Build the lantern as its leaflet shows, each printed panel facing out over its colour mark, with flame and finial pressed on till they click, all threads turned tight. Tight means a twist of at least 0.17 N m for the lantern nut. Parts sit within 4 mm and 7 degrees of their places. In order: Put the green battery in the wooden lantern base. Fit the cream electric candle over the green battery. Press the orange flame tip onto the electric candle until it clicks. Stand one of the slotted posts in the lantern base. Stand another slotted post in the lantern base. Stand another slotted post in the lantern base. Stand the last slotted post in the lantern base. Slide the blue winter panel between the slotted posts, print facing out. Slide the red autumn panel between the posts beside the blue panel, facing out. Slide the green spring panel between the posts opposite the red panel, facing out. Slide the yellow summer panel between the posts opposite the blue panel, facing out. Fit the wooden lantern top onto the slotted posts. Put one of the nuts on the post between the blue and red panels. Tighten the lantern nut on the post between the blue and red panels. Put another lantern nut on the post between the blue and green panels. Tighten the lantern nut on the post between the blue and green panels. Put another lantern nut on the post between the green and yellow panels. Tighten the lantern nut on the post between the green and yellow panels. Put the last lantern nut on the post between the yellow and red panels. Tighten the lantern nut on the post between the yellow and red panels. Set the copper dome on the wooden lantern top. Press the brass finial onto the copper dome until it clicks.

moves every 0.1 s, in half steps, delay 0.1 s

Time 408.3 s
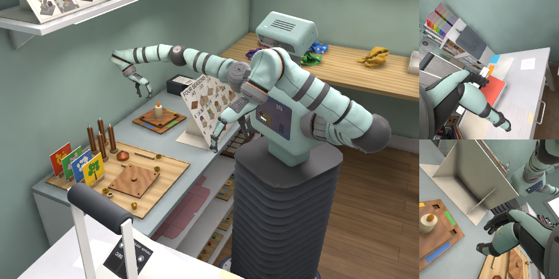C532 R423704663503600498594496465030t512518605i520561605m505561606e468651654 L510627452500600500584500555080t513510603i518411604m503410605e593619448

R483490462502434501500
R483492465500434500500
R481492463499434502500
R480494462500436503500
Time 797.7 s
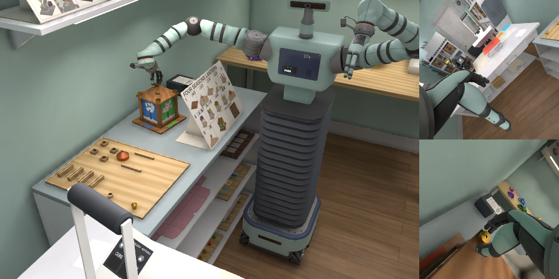C532 R432711711501600500541500591035t513515605i520563606m506563606e481641724 L616627558500600500545500589080t513510603i518411604m503410605e690619596

R505496502498444501500t500503500i500497500m499497500
R504496501498466501500t500505500i500494500m499494500
Rt500505500
R500498500500498500500t500505500i500494500m500494500
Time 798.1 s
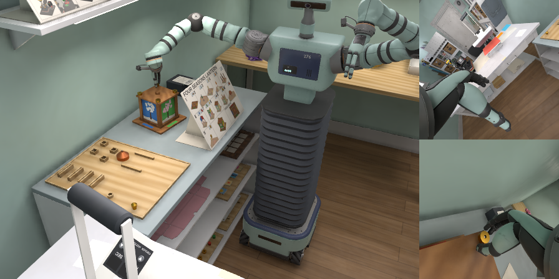C532 R432711711500600500505500600029t513518605i520560606m505559606e484638731 L616626558500600500545500589080t513510603i518411604m503410605e690619596

Rt500504500i500494500m500494500
R503496501t500505500i500494500m500494500
Rt500505500m500500499
Rt500505500i500500499
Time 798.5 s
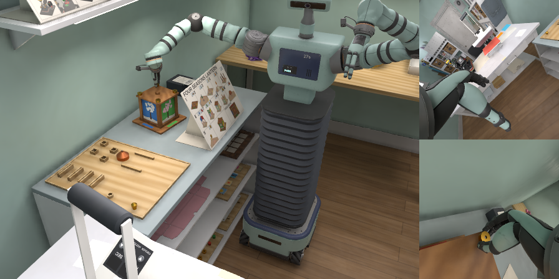C532 R432711711500600500504500600019t513523605i520554606m505555606e484638731 L616627558500600500545500589080t513510603i518411604m503410605e689619596

Rt500508497i499494498m500494497
Rt501515495i499491497m500489497
R503496501500502500500t501516494i498489497m500488496
R503496501500514500500
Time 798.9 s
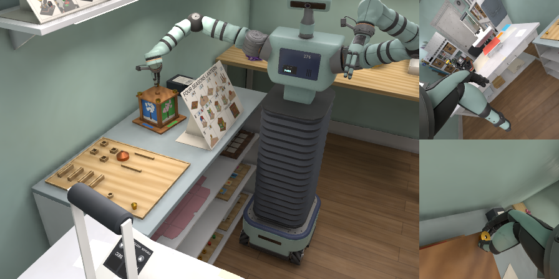C532 R432712711500600500504500600016t513525604i520553605m505555605e484639731 L616627558500600500545500589080t513510603i518411604m503410605e689619596

R503496501500526500500m499490496
R504496499500534500500
R504496499501540502500t503517494
R504496499501538502500t504519493i499491497m500488495
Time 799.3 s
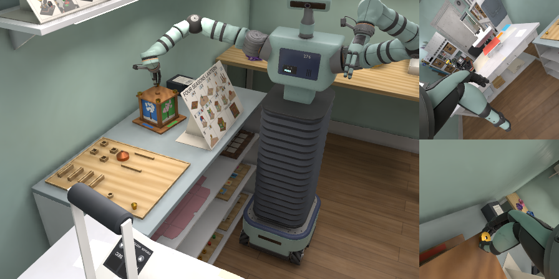C532 R432712711500600500525500597016t510524604i520552605m505555605e483640728 L616627558500600500545500589080t513510603i518411604m503410605e689619596

R506496498500532500500t506521492i499490496m500486494
R506496498500524500500t507522492m499485494
R504496499500518500500t506517495i498493498m498488496
Rt502506499i499498500m499496499
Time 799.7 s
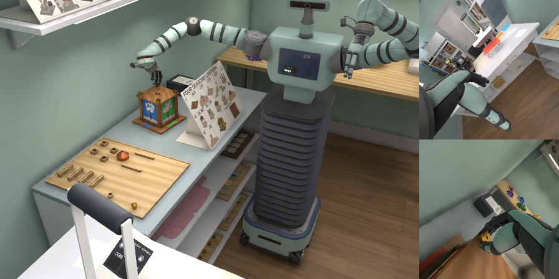C532 R432712712500600500545500589015t509525604i521550605m506555606e481641725 L616627558500600500545500589080t513510603i518411604m503410605e690619596

Rt500499500i499501500m501500500
Rt501498500i499501500m501501500
Rt501498500i499502500m501501500
Rt501497500i499502500m500502500
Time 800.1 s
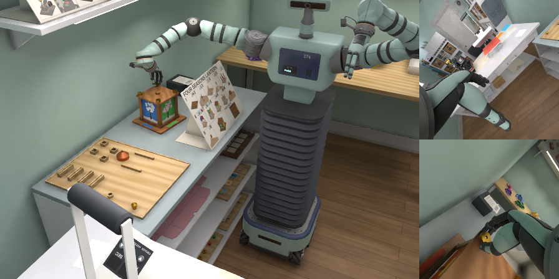C532 R432711711500600500547500588019t509523604i521553605m506558606e481642724 L616627558500600500545500589080t513510603i518411604m503410605e690619596

Rt501494500i500507500m500505499
R504496501t502493500i500510499m500507498
Rt503495500i499510499m499505499
Ri499505500m499502500
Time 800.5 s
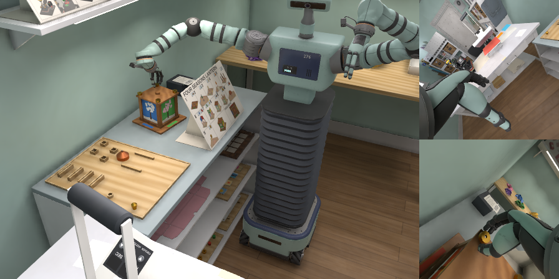C532 R432711711500600500547500588032t510518604i521561605m506563605e481642724 L616627558500600500545500589080t513510603i518411604m503410605e690619596

Rt502499501i500501501
Rm500499500
hold
Ri500499500
hold
R504492499t500497500i500502500m500502501
R500472494500492500500t500492500i500508500m500508501
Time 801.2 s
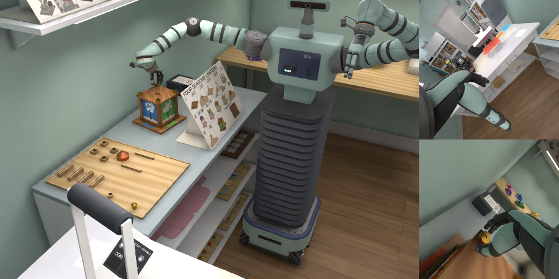C532 R432711711500600500547500588035t512516605i520563606m505563605e481642724 L616627558500600500545500589080t513510603i518411604m503410605e690619596

R495452485500480500500t500486500i500513500m500513500
R496450461500464500500t500485500i500515500m500515500
R503460437500454500500
R519474434500470500500
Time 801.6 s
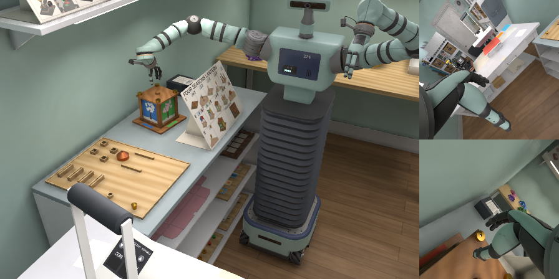C532 R431704707500600500533500594058t512504605i520575606m505575606e482639724 L616627558500600500545500589080t513510603i518411604m503410605e690619596

R530484442
R524490468
hold
hold
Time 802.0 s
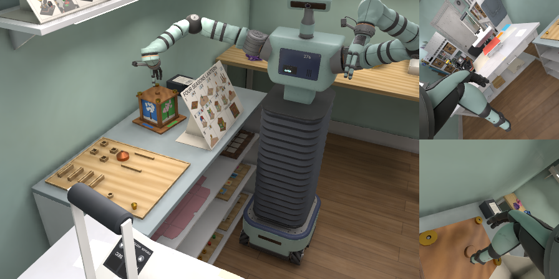C532 R435700695500600500520500598069t512498605i520581606m505581606e481637721 L616627557500600500545500589080t513510603i518411604m503410605e689619596

R501498502
hold
hold
B506501500
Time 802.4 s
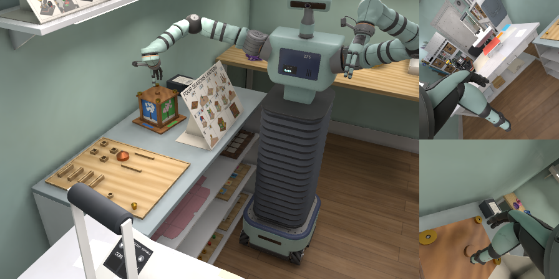C532 R435700695500600500521500598069t512498605i520581606m505581606e481638721 L616626558500600500545500589080t513510603i518411604m503410605e690619596

B517504500
B528507500
B538509501
B547510501
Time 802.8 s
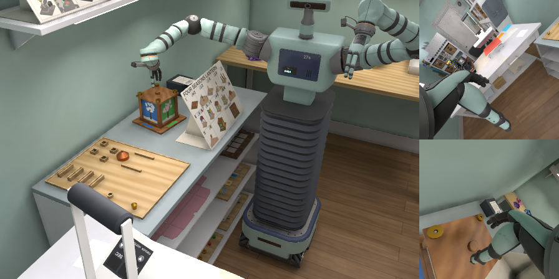C532 R434700690500600499521501598069t512498605i520581606m505581606e480638714 L615626553500600499545501589080t513510603i518411604m503410605e688619589

B554512501
B558513501
B559513501
B558513501
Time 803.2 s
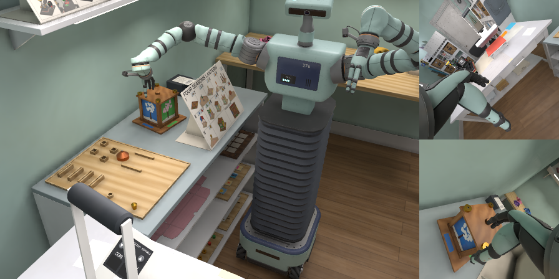C532 R427701664501600500520500598069t512498605i520581606m505581606e474638691 L609627528500600500545500589080t513510603i518411604m503410605e682619566

B555513501
B549511500
B541509500
B532507501
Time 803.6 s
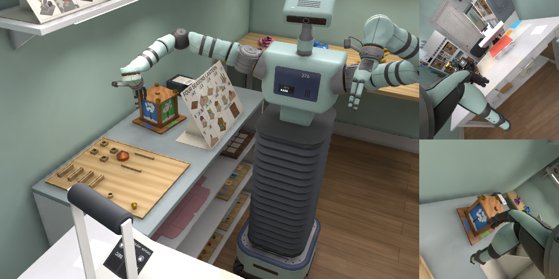C532 R421701640501600500520499598069t512498605i520581606m505581606e468638667 L603627503500600500545500589080t513510603i518411604m503410605e677619543

B521505501
B509502500
hold
hold
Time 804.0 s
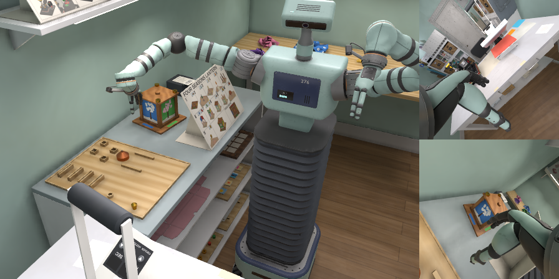C532 R419701629501600501520499598069t512498605i520581606m505581606e466637658 L601627493500600500545500589080t513510603i518411604m503410605e675619534

hold
hold
hold
hold
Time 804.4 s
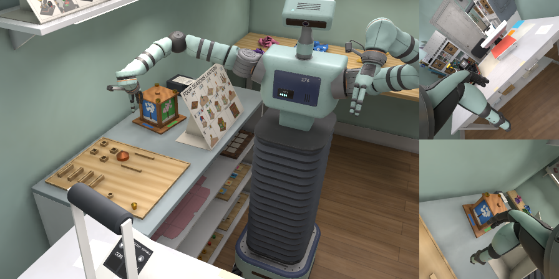C532 R419700632500600500520500598069t512498605i520581606m505581606e465638657 L601626496500600500545501589080t513510603i518411604m503410605e674619533

hold
hold
R492520488500488500500
R477546466500474500500
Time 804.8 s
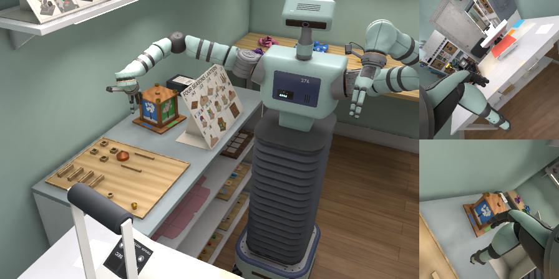C532 R419701630501600500520500598069t512498605i520581606m505581606e465638657 L601627495500600500545500589080t513510603i518411604m503410605e674619533

R467564450500464500500
R462574441499458503500
R461576437499456503500
R462574441499456503500
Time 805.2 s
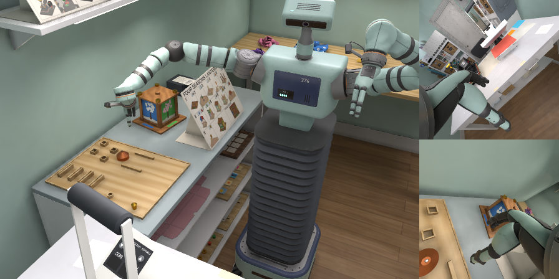C532 R412714621501600501495499600069t512498605i520581606m505581606e463645646 L601627495500600500545500589080t513510603i518411604m503410605e674619533

R465568449497460503500
R473560459497466503500
R484550472499478503500
R492540488499488503500
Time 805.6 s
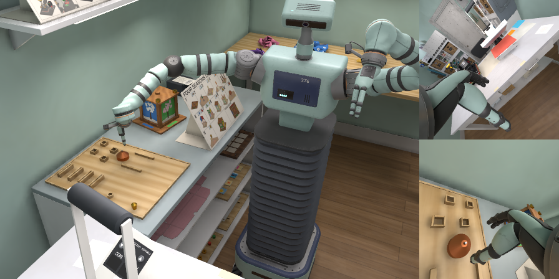C532 R405728610501600500470500595069t512498605i520581606m505581606e462656634 L601627495500600500545500589080t513510603i518411604m503410605e674619533

R499522496
R502506499 L503498501
hold
hold
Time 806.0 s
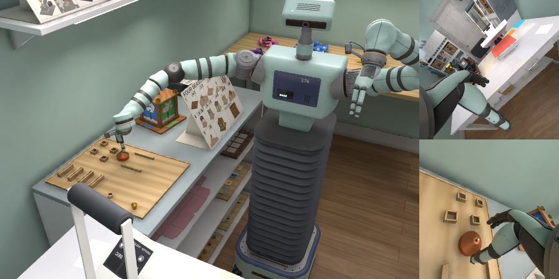C532 R403736607500600500462500592069t512498605i520581606m505581606e463661631 L601627495500600500545500589080t513510603i518411604m503410605e674619533

hold
hold
R500496500
hold
hold
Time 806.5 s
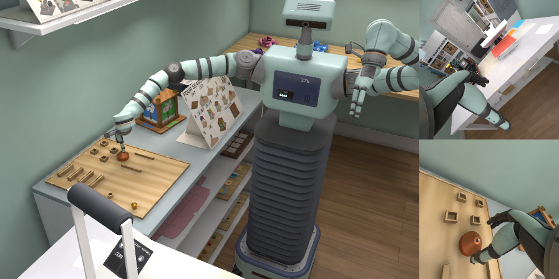C532 R403736607500600500462500592069t512498605i520581606m505581606e463661631 L601627495500600500545500589080t513510603i518411604m503410605e674619533

R503494501
hold
R503496501
R503504501
R504518499
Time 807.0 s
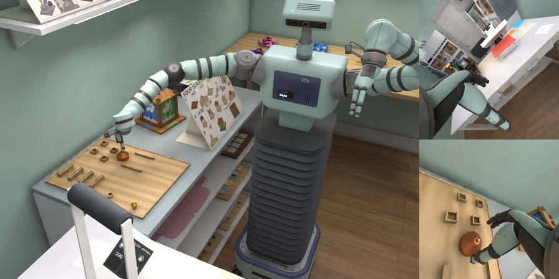C532 R403736607500600500462500592069t512498605i520581606m505581606e463661631 L601627495500600500545500589080t513510603i518411604m503410605e674619533

R503530497
R502536499
R503536501
R503530501
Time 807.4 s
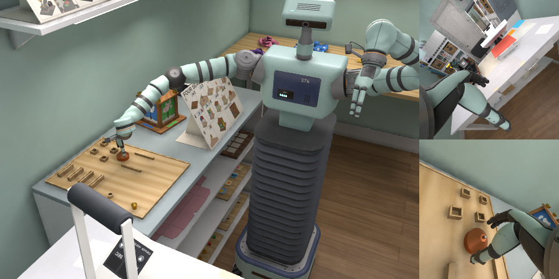C532 R403741606500600500462500592069t512498605i520581606m505581606e464666628 L601627495500600500545500589080t513510603i518411604m503410605e674619533

R503520501500500500500
R503514503
R503508501t500504500i500496500m500495500
Rt500510500i500491500m500490500
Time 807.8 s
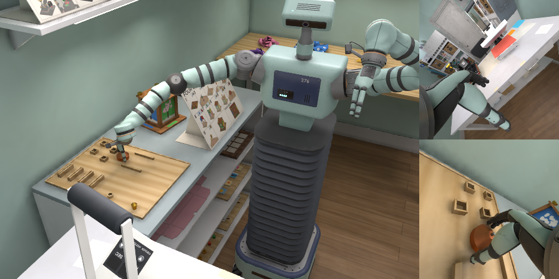C532 R403748607501600500462500593069t512498605i520581606m505581606e465671626 L601627495500600500545500589080t513510603i518411604m503410605e674619533

Rt500510500i500490500m500489500
Rt500510499i500491499m500488499
Rt500509499i500491499m500495499
Rt500501500i500502500m500498499
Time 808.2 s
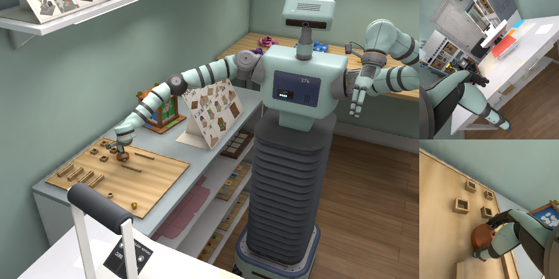C532 R403749606500600500462500592051t513507605i520570606m505571606e465672625 L601627495500600500545500589080t513510603i518411604m503410605e674619533

Rt500507500i499501500m500496499
Rt501514499i499498500m500492498
R503494501t501515499i499495500
R503490501t501517498i500492499m500488498
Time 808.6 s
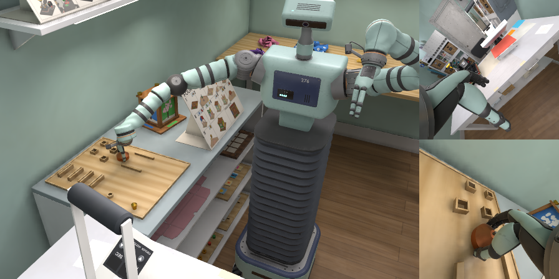C532 R402749606500600500462500592050t513508605i520570605m505571605e465672625 L601627495500600500545500589080t513510603i518411604m503410605e674619533

R503484503t500516498i500492499
R503476503
R504478501
hold
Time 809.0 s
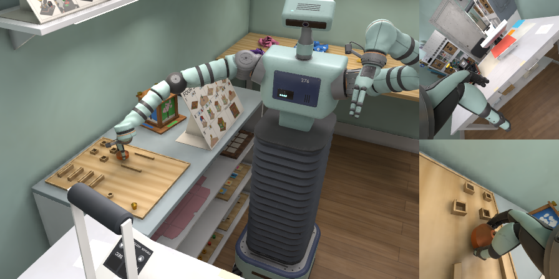C532 R402747607500600500462500592047t513509605i520568605m506570605e465669626 L601627495500600500545500589080t513510603i518411604m503410605e674619533

R503494501
hold
hold
R513478529500510500500
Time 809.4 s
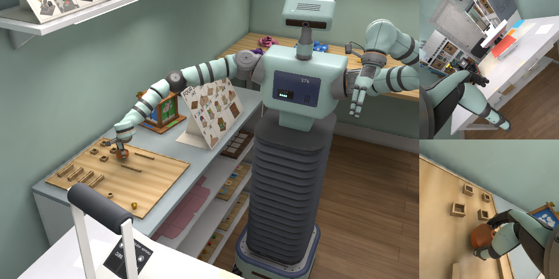C532 R402746606500600500462500593047t513509605i520568605m506570605e464669627 L601627495500600500545500589080t513510603i518411604m503410605e674619533

R525458559500522500500
R531444580500530500500
R535434594500534500500
R535430600499534498500
